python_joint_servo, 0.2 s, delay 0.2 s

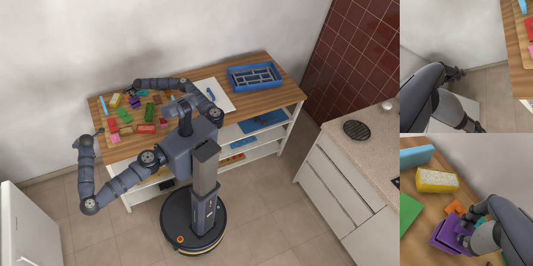R joints 90 11 -100 54 65 -57 56, 743 -66 97, 1 0 -100, 100 -3 1, 10, tips 15 34 124, 23 59 125, 7 59 125, -10 42 56, -22 42 51. L joints 93 97 -73 127 -102 78 -140, 418 414 242, 0 0 -100, -99 -15 0, 96, tips 15 12 123, 21 -106 124, 4 -106 125, -13 -107 122, -28 -104 102. Torso joints 702. Base. Camera -660 533 1572, 45 -40 -79, -65 -76 1
right.servo_j([1.565, 0.196, -1.753, 0.948, 1.139, -0.994, 0.976])
right.gripper.move(0.010)
right.move_thumb(0.015, 0.034, 0.124)
right.move_index(0.023, 0.059, 0.125)
right.move_middle(0.007, 0.059, 0.125)
right.move_ring(-0.010, 0.042, 0.056)
right.move_little(-0.022, 0.042, 0.051)
left.servo_j([1.631, 1.688, -1.279, 2.222, -1.777, 1.353, -2.442])
left.gripper.move(0.096)
left.move_thumb(0.015, 0.012, 0.123)
left.move_index(0.021, -0.106, 0.124)
left.move_middle(0.004, -0.106, 0.125)
left.move_ring(-0.013, -0.107, 0.122)
left.move_little(-0.028, -0.104, 0.102)
torso.move(0.702)
base.move(0.000, 0.000, 0.000)

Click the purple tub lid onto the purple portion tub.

right.servo_j([1.535, 0.195, -1.756, 0.942, 1.119, -0.963, 0.972])
right.gripper.move(0.000)
right.move_thumb(0.018, 0.061, 0.112)
right.move_index(0.021, 0.045, 0.120)
right.move_middle(0.006, 0.044, 0.118)
right.move_ring(-0.011, 0.042, 0.056)
left.servo_j([1.631, 1.687, -1.279, 2.221, -1.777, 1.354, -2.441])
